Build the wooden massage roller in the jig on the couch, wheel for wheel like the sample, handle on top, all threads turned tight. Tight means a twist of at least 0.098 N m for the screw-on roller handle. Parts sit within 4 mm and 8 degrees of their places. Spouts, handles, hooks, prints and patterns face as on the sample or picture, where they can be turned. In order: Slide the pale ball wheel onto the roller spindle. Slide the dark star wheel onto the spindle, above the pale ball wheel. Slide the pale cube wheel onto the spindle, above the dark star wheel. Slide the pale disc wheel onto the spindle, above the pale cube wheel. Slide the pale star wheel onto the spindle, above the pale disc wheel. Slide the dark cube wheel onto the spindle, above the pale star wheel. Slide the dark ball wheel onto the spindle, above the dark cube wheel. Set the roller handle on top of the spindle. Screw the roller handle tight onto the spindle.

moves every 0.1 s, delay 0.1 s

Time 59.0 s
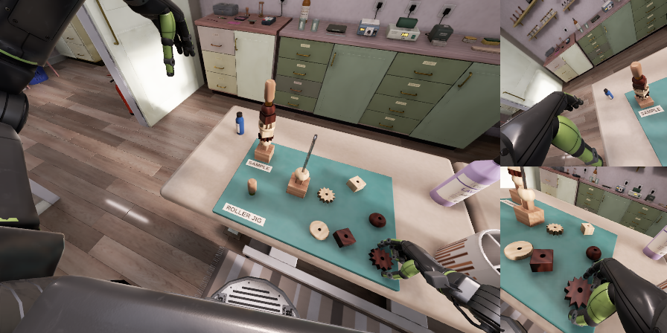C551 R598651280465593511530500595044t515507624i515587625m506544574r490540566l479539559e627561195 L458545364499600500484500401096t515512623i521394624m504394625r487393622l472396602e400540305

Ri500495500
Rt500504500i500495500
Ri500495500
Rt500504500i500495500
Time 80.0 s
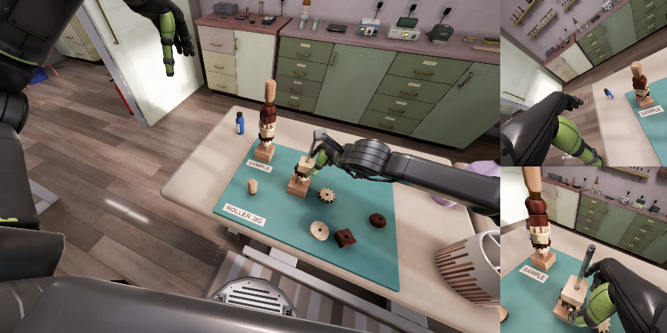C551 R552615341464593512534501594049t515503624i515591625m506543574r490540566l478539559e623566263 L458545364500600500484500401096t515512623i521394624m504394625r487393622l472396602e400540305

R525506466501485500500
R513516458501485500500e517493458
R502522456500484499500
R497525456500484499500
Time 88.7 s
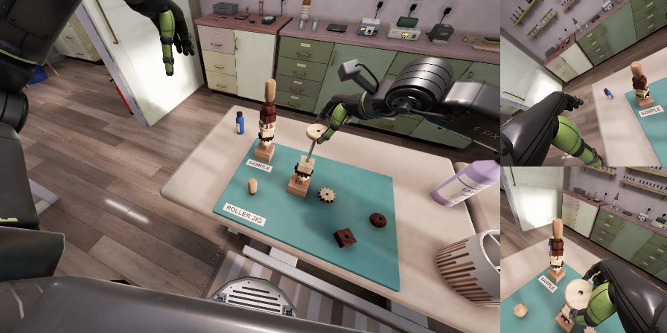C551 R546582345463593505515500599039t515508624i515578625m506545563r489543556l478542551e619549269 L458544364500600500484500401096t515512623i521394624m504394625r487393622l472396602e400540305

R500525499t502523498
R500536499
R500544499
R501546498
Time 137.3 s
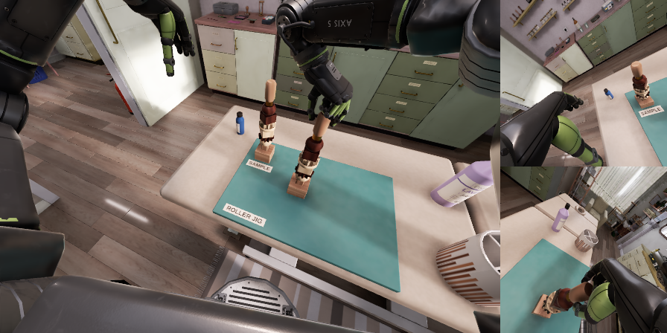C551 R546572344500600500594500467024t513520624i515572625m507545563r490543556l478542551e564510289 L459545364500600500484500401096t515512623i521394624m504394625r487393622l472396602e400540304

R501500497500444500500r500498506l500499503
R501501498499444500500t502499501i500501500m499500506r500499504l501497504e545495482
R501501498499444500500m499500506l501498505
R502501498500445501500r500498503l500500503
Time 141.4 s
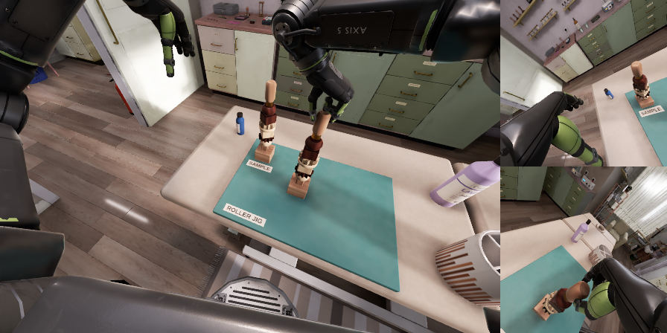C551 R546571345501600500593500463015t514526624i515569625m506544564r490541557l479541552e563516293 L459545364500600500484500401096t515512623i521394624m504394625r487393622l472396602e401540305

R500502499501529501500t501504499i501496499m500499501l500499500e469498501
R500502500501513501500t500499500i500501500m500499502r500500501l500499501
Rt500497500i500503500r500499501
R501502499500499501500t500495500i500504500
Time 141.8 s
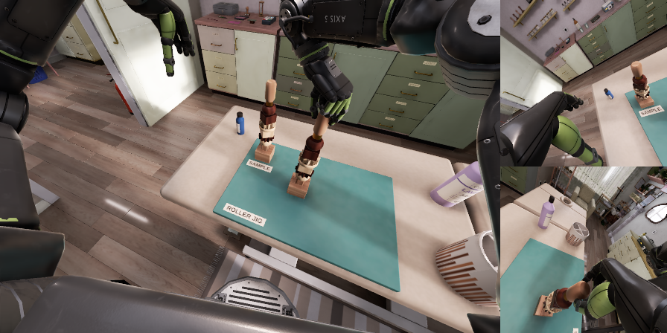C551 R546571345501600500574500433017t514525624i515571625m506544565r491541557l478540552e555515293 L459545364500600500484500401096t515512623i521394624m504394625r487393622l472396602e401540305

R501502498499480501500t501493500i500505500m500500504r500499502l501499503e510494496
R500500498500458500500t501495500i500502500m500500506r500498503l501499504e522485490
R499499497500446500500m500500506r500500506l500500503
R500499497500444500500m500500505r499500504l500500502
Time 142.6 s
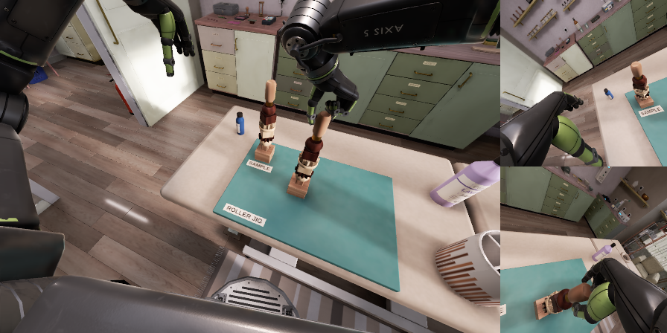C551 R546571345500600500588500548026t515518624i515575625m506543573r490540565l479539558e582507281 L459545364500600500484500401096t515512623i521394624m504394625r487393622l472396602e401540305

R501499498500445500500
R501500498500445500500
R501501498500446500500e545521480
R502501498500448500500
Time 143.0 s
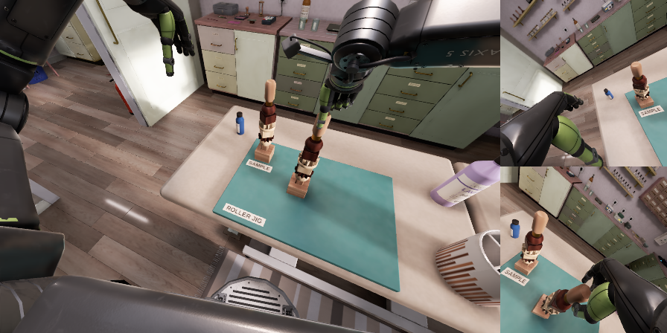C551 R545571344501600500524500597026t515518624i515575625m506543574r490540566l478539560e601513273 L458545364500600500484500401096t515512623i521394624m504394625r487393622l472396602e400540305

R502501498500451501500
R502502499500454501500
R502501500500460501500t500505500i500496500e516531502
R501501499500476500500
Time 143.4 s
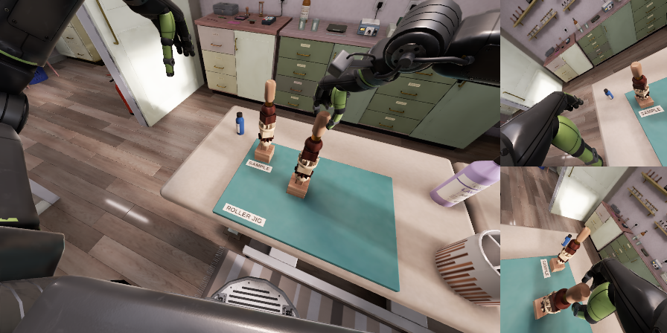C551 R545571344500600500455500589026t515519624i515575625m506543574r490540566l478539560e612526270 L458545364500600500484500401096t515512623i521394624m504394625r487393622l472396602e400540305

Ri500496500
R499501498500501500500t500504500i500496500
R500501498500509500500i500496500
R500501499500524500500t500504500i500496500
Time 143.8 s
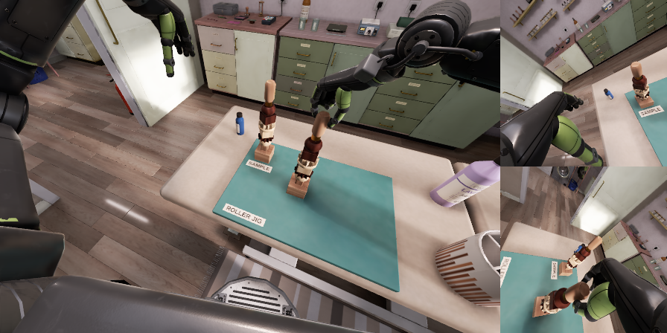C551 R546571344500600500445500584018t515524624i515570625m506543574r490540566l478539560e613527270 L458545364500600500484500401096t515512623i521394624m504394625r487393622l472396602e400540305

R499501499500538500500t501502500
R498501499500546500500t502507498i501493498m500500498r500500498l501500498
R499501500500550500500t502512497i502488497m500500497r500500497
R499501500500553500500t502514497i502487497m500500497l501500497
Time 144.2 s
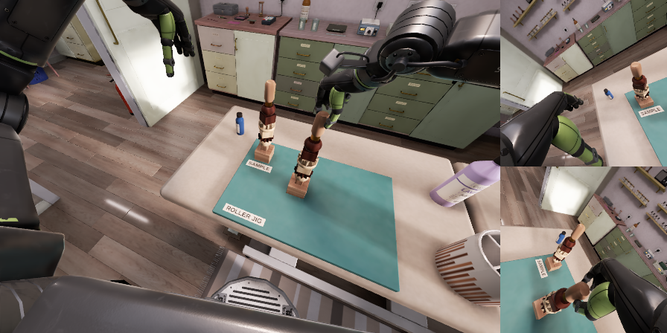C551 R545571344500600500499500600016t515525624i516569625m506543573r490540565l479539559e604518273 L458545364499600500484500401096t515512623i521394624m504394625r487393622l472396602e400540305

R499501500500555500500t501514497i501487497m500500497r500500497l501500497e454475520
R500502500500556500500m500500497r500500497
R500502500500556499500m500500497r500500497l500500498
R500502499500555499500m500500497r500500497l500500498
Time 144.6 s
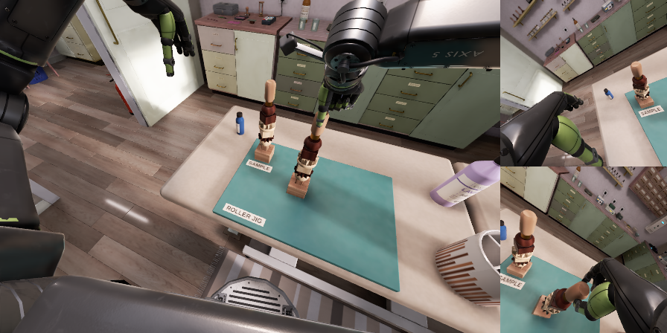C551 R546571345500600500571500570015t515525624i515568625m506543569r490540562l479539555e585510282 L458545364500600500484500401096t515512623i521394624m504394625r487393622l472396602e400540305

R500502499499555500500
R501502499499556500500m500500497r500501497l500501498e457508520
R501503499500556500500
R501503499500553500500
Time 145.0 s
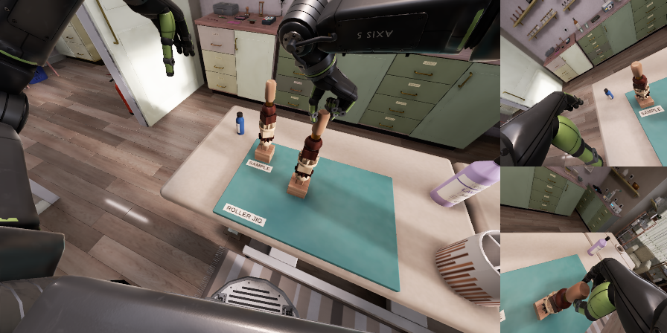C551 R546571345500600500600500496015t514525624i515568625m506543566r490540558l479540553e568513291 L458545364500600500484500401096t515512623i521394624m504394625r487393622l472396602e400540305

R502503498499549500500m500501498r500501498l500501499e465510511
R502503498500542501500t502509498i501491498m500501499r500501499e462499504
R500502499501525501500t500502500i500498500m500500501r500500501l500500501
R500502499500509501500t500498500i500502500m500499501r500499501l500499501e488501501
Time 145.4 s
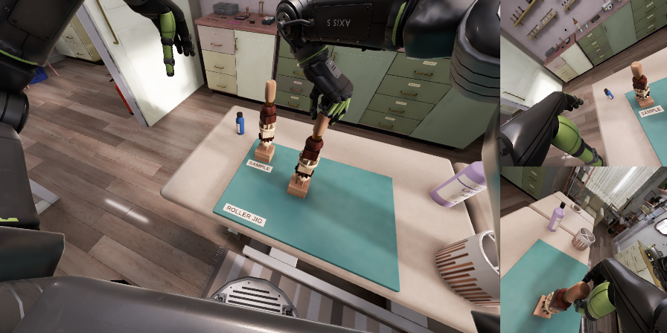C551 R546571345501600500576500436016t514525624i515569625m506544564r490541557l478541552e556515293 L459545364500600500484500401096t515512623i521394624m504394625r487393622l472396602e400540305

R501502499500502501500t500496500i500503500
R501502499500494500500t500495500i500504500
R501502498500473500500e515493495
R500501498500454501500
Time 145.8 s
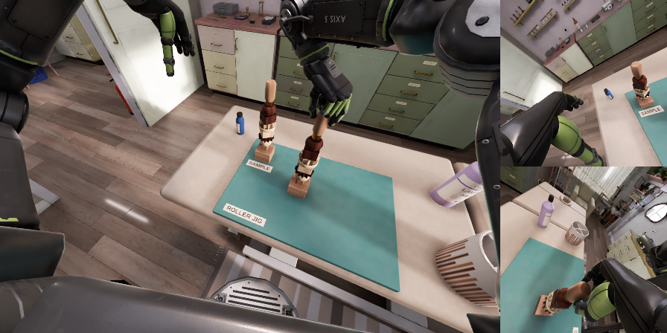C551 R546572345501600500579499439022t514521624i515573625m506543565r490540558l478540553e558514292 L459545364500600500484500401096t515512623i521394624m504394625r487393622l472396602e400540305

R500499498500445501500m500500503r500500502l501500502
R500499498500444500500t501499500i500501500m500500505r500500503l501499504
R500500497500444500500m500500506r500499504e540488482
R501501498500444500500m500500506l500500504e549498483
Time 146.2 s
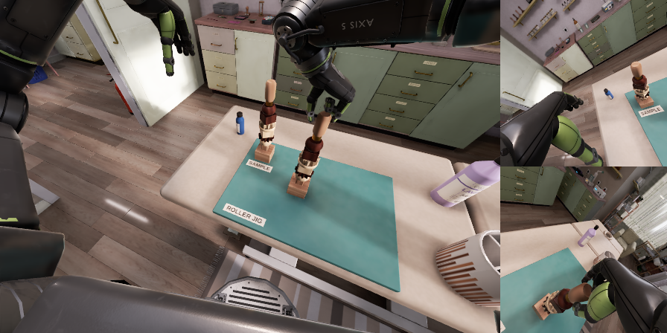C551 R546571345500600500599500515024t514519624i515574625m506543568r491540560l479539555e572506285 L459545364500600500484500401096t515512623i521394624m504394625r487393622l472396602e400540305

R502501499500444501500r500500502
R502501498500445500500m500501503r500500502l500500502
R501500497500445500500r500500502
R501500497500445500500r500500502l500500501
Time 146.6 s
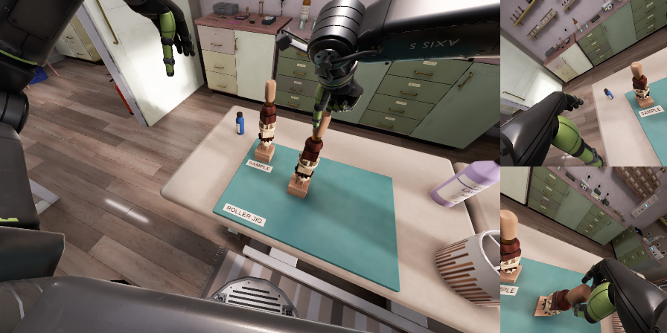C551 R545571344500600500556500583025t514519624i515575625m506543573r491540563l479539559e593510276 L458545364500600500484500401096t515512623i521394624m504394625r487393622l472396602e400540305

R502501498500447500500e543522480
R502501498500449501500r499501501
R502501499500452501500r499501501
R502501500500454501500
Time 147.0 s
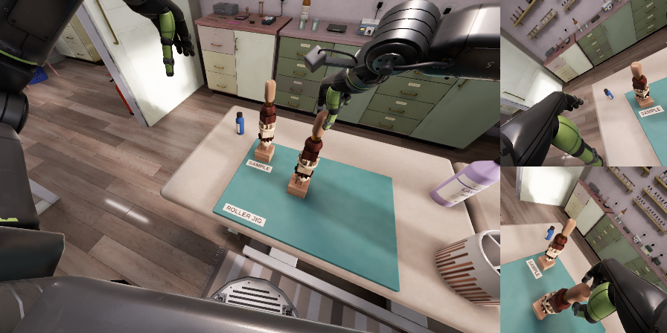C551 R545571344500600500481500598025t514519624i515575625m506544574r490540565l478539559e609521270 L458545364500600500484500401096t515512623i521394624m504394625r487393622l472396602e400540305

R501501499500465500500r500500501e513529503
R501501499500482500500
hold
hold
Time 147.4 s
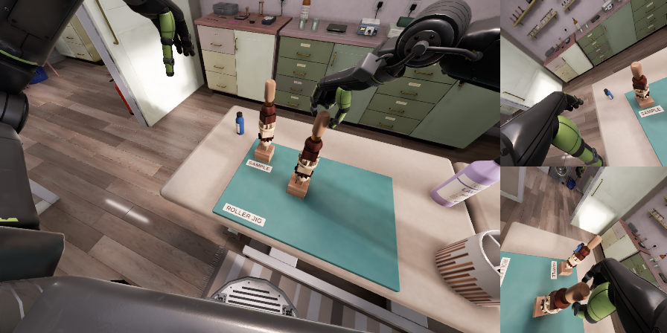C551 R546571344500600500444500583025t514519624i515575625m506544574r490540566l478539559e613528270 L458545364499600500484500401096t515512623i521394624m504394625r487393622l472396602e400540305

hold
hold
R500502499t500505500i500495500
hold
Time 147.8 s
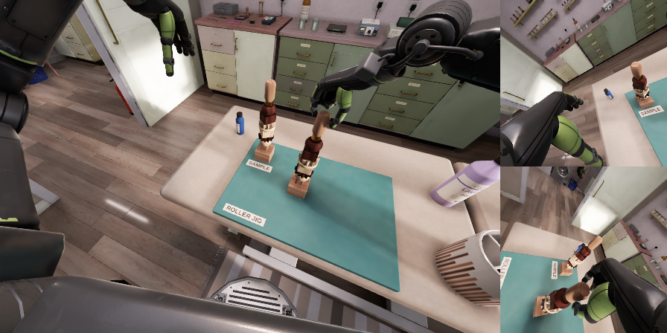C551 R546571344500600500444500583024t515520624i515574625m506544574r490540566l478539559e613529271 L458545364500600500484500401096t515512623i521394624m504394625r487393622l472396602e400540305

R499502499500501500500i500495500
R499501499500506500500t500504500i500494500
R499501498500521500500t501500500
R500501498500535500500t501501500i501497500
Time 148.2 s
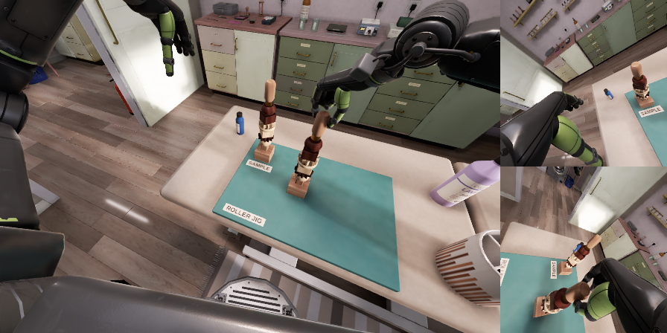C551 R545571344500600499456500590018t514523624i515569626m506544574r490540566l478539559e612526270 L458545364500600500484500401096t515512623i521394624m504394625r487393622l472396602e400540305

R499501499501544500500t501508498i501493498m500500499r500500498l501500499
R499501500500550500500t502514497i502488497m500500497r500500497l501500497
R498501500500553500500t502515496i502487496e462470517
R499501500500554500500t502515497i502486496m500500497r500500497l501500497
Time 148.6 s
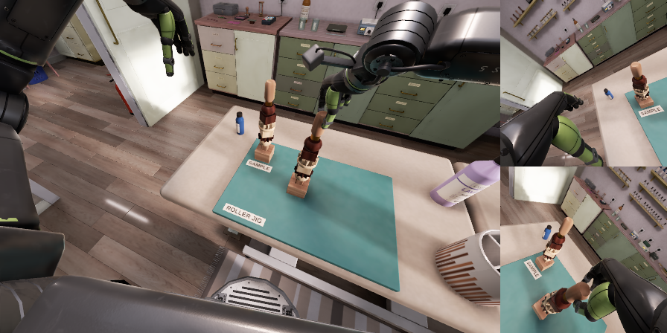C551 R545572344499600500524501597016t515525624i516568625m506544572r490540564l479539557e601516275 L458545364499600500484500401096t515512623i521394624m504394625r487393622l472396602e400540305

R500501500500555500500m500500497r500500497
R500501500500556500500m500500497l500500498
R500501499500556499500m500500497r500500497l500500498e449493523
R500502499499556499500
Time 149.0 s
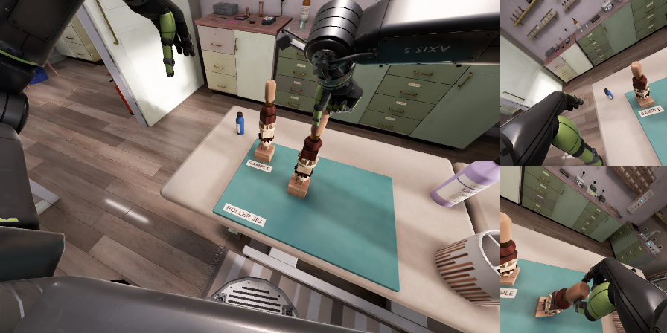C551 R546572345500600501587500549016t515525624i516567625m507544568r490540560l479539555e582511284 L458545364500600500484500401096t515512623i521394624m504394625r487393622l472396602e400540305

R500502499499556500500m500500497r500501497l500501498
R500502499500556501500
R501502499500553500500m500500497r500501498l500501498e466515517
R502503498499550500500e464509511
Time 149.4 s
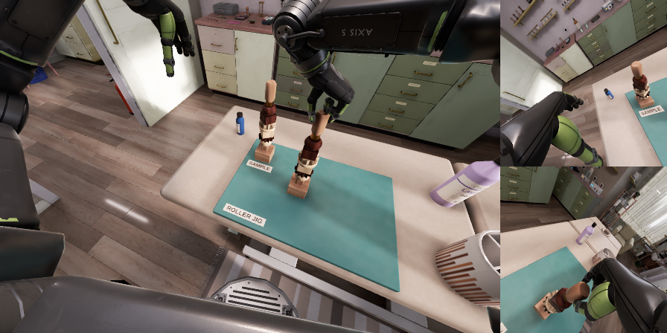C551 R546572345500600500596500471016t514525624i516567625m507544565r490541558l478541552e566516292 L458545364500600500484500401096t515512623i521394624m504394625r487393622l472396602e400540305

R502503498500544500500t502511498i501490498r500501499e462501504
R501502499501528500500t501504499i500496499m500500501r500500501l500500501e472499501
R500502500501511501500t500499500i500501500
R501502499500503501500t500496500i500503500
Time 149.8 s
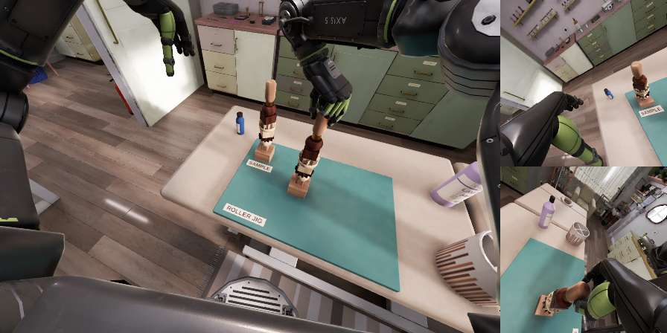C551 R546572345500600500574500433017t514524624i515569625m507544565r490541558l478541552e556516293 L459545364500600500484500401096t515512623i521394624m504394625r487393622l472396602e401540305

R502502499500498501500t500495500i500504500
R502502498499478500500t501494500i500505500m500499504r500500502l500500502e511494496
R500500498500456500500t501497500m500500506r500498503l500500503e523485490
R499499498501445500500m500500506r500499506l500500503
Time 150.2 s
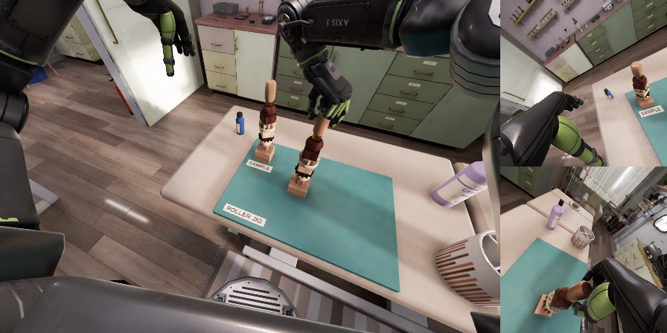C551 R546572345500600500591500459025t515518624i515574625m507543568r490540560l478541554e561513291 L459545364500600500484500401096t515512623i521394624m504394625r487393622l472396602e400540304

R500499497501444500500m500500505l500500503
R501500497500444500500
R501500498500444500500m500500502r500501502l501499503e544496482
R501501498500444500500
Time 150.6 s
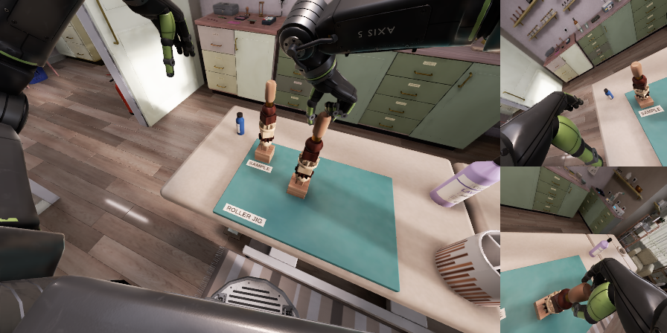C551 R546572345500600500591500541026t515518624i515575625m507543573r490540565l478540558e577507284 L459545364500600500484500401096t515512623i521394624m504394625r487393622l472396602e400540305

R501501498500445500500
R501500498500445500500m500500501l500499501
R501500498500445500500
R502501497500446500500e544521479
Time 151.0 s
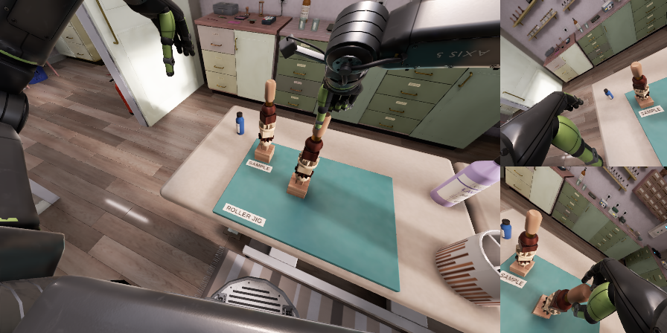C551 R545572344500600500532500595026t515518624i515575625m507543574r490540566l479539560e598512275 L458545364500600500484500401096t515512623i521394624m504394625r487393622l472396602e400540305

R502501498500448500500
R502501499500451501500
R502501499500454501500
R502501499500462501500t500505500i500495500e515530502
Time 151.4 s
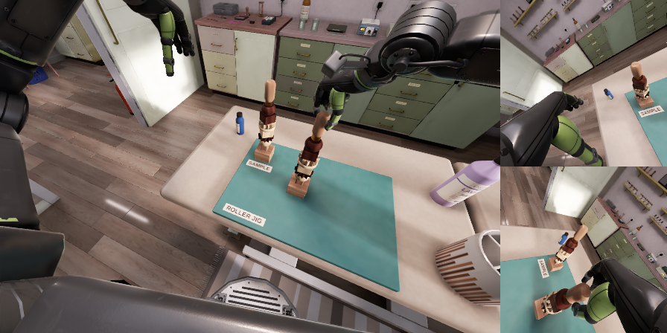C551 R545571344500600500461500592026t515518624i515575625m507543574r490540566l478539560e611523270 L458545364500600500484500401096t515512623i521394624m504394625r487393622l472396602e400540305

R501501499500478500500
Ri500495500
R500501499500501500500t500504500i500495500
R500501498500510500500i500495500
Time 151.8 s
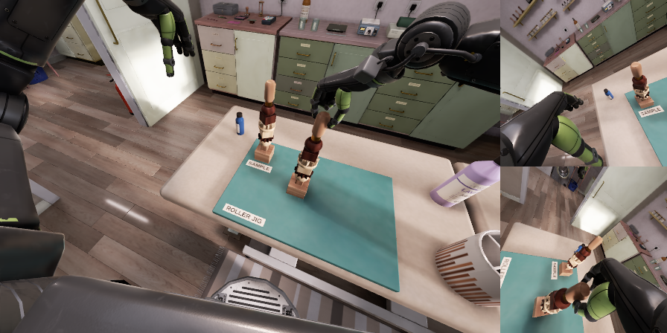C551 R546572344500600500444500583019t515523624i515570626m507543574r490540566l478539560e613529270 L458545364500600500484500401096t515512623i521394624m504394625r487393622l472396602e400540305

R500501498500526500500t501500500i500498500
R499502499500539500500t501505499i501493498m500500499r500500499l500500499
R498502500500546500500t501511498i501488497m500500497r500500497l501500497
R498501500500551500500t501514497i501487496
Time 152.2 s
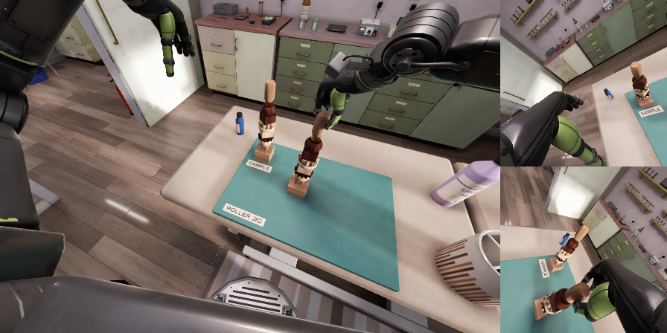C551 R545572344500600500491500600017t515523624i516567625m507543573r490540564l479539559e608521272 L458545364499600500484500401096t515512623i521394624m504394625r487393622l472396602e400540305

R499501500500554500500m500500497r500500497l501501497
R499502500500555500500t502515496i502486496m500500497r500500497l501501497e453475521
R499501499500555500500m500500497
R500501499499556499500t502515497m500500497r499500497l500500498
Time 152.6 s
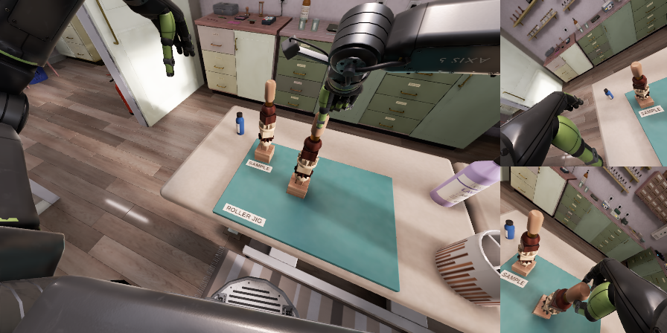C551 R545572345499600501565500576016t515524624i515567625m507544569r491540561l479540555e590511280 L458545364500600500484500401096t515512623i521394624m504394625r487393622l472396602e400540305

R500502499499556500500
R500502499500556500500m500500497r500501497l500500498
R501502499500556500500
R501502499499555500500m500500497r500501498l500501498e462513519
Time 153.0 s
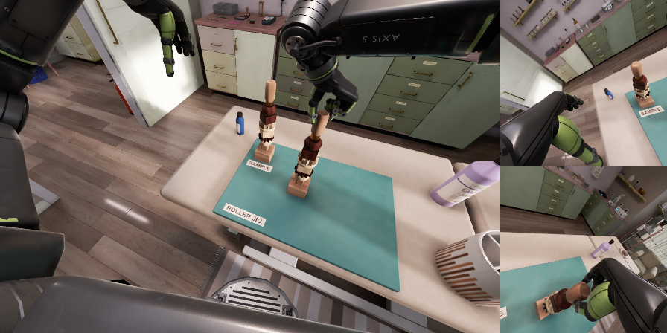C551 R546572345500600501600500503016t515524624i515567625m507544566r490541558l479540553e572513290 L458545364500600500484500401096t515512623i521394624m504394625r487393622l472396602e400540305

R501503499499553500500e465513515
R502504498499550500500e462506509
R502503498500539500500t501508498i501493498e465500503
R500502499501521500500t500501500i500499500m500500501
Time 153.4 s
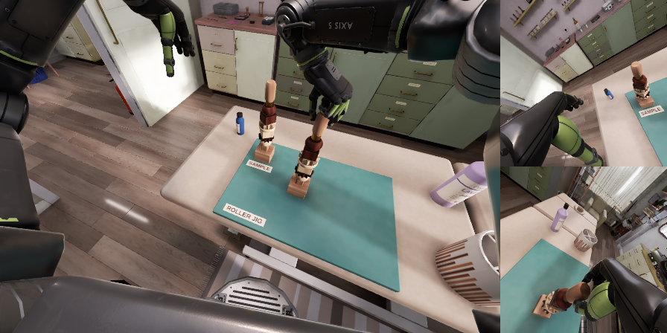C551 R546572345500600500578500438016t514524624i515567625m507544564r490541557l478541552e558516293 L458545364500600500484500401096t515512623i521394624m504394625r487393622l472396602e400540305

R500502499500508501500t500498500i500502500l500499501e490501501
R502502499500502501500t500496500i500503500
R501502499500490500500t500495500i500505500m500500502r500500502l500500502e502497498
R501502498500468500500t501496500i500505500m500500505r500498503l500500502e518492494
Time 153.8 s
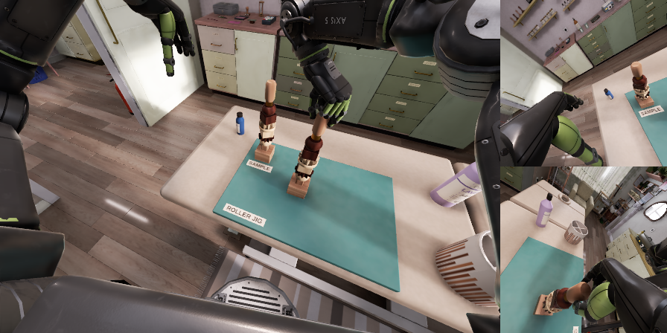C551 R546572345500600500577500436022t514520624i515571625m507543565r490541557l478540553e556515293 L459545364500600500484500401096t515512623i521394624m504394625r487393622l472396602e400540305

R500500498500451501500m500500506r500499505l501499505
R500499498501445501500t501500500m499500506l500500503
R500499497501444500500r500499503l500500503
R501500498500444500500m500500503r500500502l500500502
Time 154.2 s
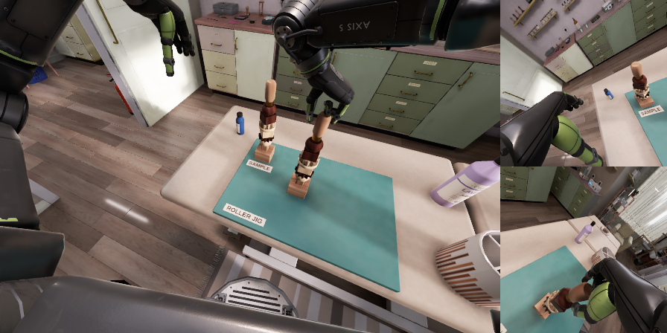C551 R546572345500600500600500508025t515519624i515575625m506543573r490540562l478540557e569508286 L459545364500600500484500401096t515512623i521394624m504394625r487393622l472396602e400540305

R501501498500444500500r500500502
R501501498500444500500r500500502l501500502
R501500498500444500500r500500502e548503477
R501500497500445500500
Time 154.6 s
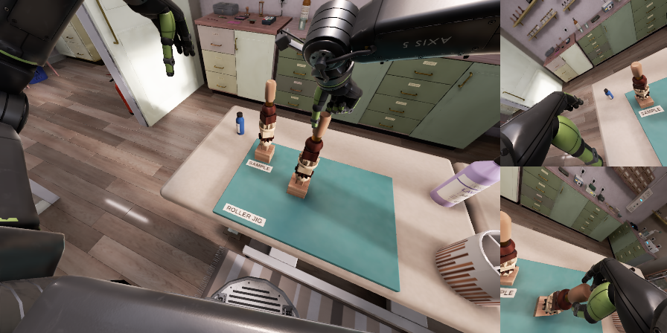C551 R545572344500600500561500579025t515519624i515575625m507543574r490539565l479539559e588507277 L458545364500600500484500401096t515512623i521394624m504394625r487393622l472396602e400540305

R501500497500446500500r500501501
R502502498500447500500
R502502499500449501500e536526485
R502501499500453501500
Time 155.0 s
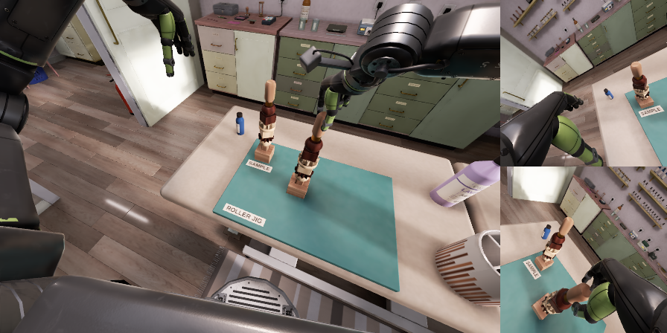C551 R545572344500600500487500599025t515519624i515575625m507543574r490540566l479540559e606516270 L458545364500600500484500401096t515512623i521394624m504394625r487393622l472396602e400540305

R502500499500456501500e521533499
R501501499500468501500
R501502499501485500500
Re501505502
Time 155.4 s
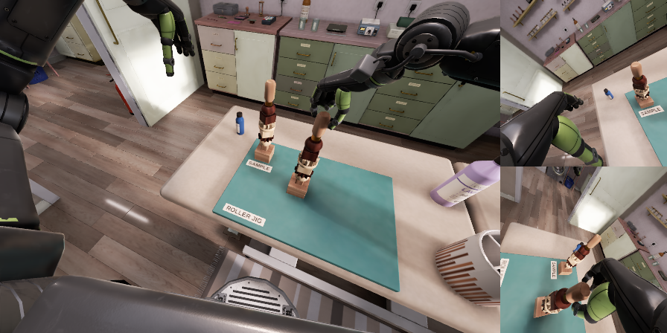C551 R546572344500600500444499583025t515519624i515575625m507543574r490540566l479540559e612526269 L458545364499600500484500401096t515512623i521394624m504394625r487393622l472396602e400540305

R500501498500500500500
hold
Rt500501500
R500500499t500505500i500496500
R500500500499499500500
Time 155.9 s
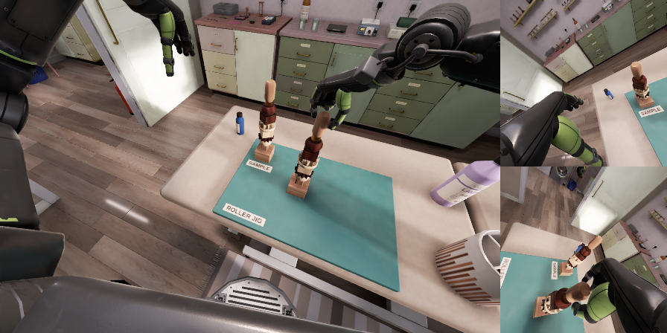C551 R546572344500600500444499583025t515519624i515575625m507543574r490540566l479540559e613527270 L458545364500600500484500401096t515512623i521394624m504394625r487393622l472396602e400540305

R500499500499500500500t500504500i500496500
R500500499500502499500t500504500i500496500
R499501498500514499500i500496500
R499501498500530500500t500499500i500495500
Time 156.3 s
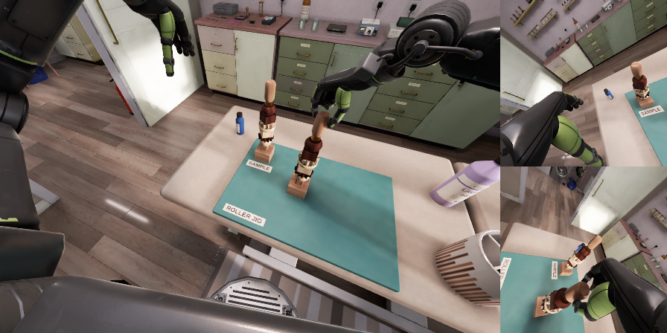C551 R546571344500600500447501585018t515524624i515570625m507543574r490540566l479540559e612526270 L458545364500600500484500401096t515512623i521394624m504394625r487393622l472396602e400540305

R499501499500542500500t500503499i500496499
R499501499500548500500t501509498i501492498m500500497r500500498l500500498e473469508
R499501500500552500500t502516496i502488497r500500497
R499501500501554499500m500500497l501500497
